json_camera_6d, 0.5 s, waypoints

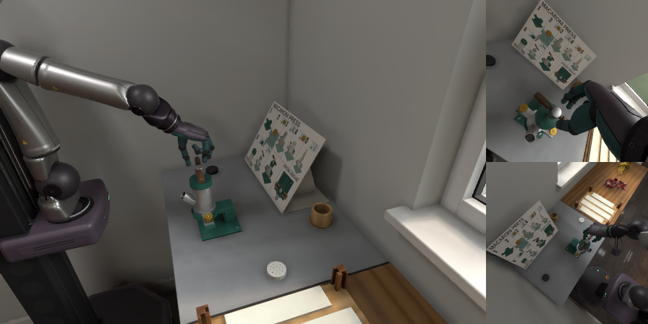R -136 -10 895, 7 86 50, 90 -27 33, 33, tips 15 20 126, 25 70 127, 7 66 126, -10 40 66, -21 39 59. Base. Camera 700, -5 -86 -50
{"arm": {"position": [-0.136, -0.010, 0.895], "rotation": [-0.420, -0.430, 0.799, 0.905, -0.266, 0.333], "gripper": 0.033, "thumb": [0.015, 0.020, 0.126], "index": [0.025, 0.070, 0.127], "middle": [0.007, 0.066, 0.126], "ring": [-0.010, 0.040, 0.066], "little": [-0.021, 0.039, 0.059]}, "base": [0.000, 0.000, 0.000]}

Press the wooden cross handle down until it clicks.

{"arm": {"position": [-0.152, -0.010, 0.792], "rotation": [-0.419, -0.430, 0.800, 0.905, -0.267, 0.331], "gripper": 0.071, "thumb": [0.015, 0.003, 0.124], "index": [0.024, 0.090, 0.125], "middle": [0.007, 0.090, 0.125], "ring": [-0.010, 0.040, 0.066], "little": [-0.021, 0.039, 0.060]}, "base": [0.000, 0.000, 0.000]}
